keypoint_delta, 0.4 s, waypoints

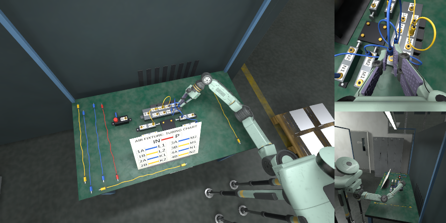R 184 1073 574, -58 71 -40, -53 5 84, 12. Base. Camera 1189, 7 90 43, 100 -8 0

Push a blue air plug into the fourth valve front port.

R500516502494500509507499489 B500500500
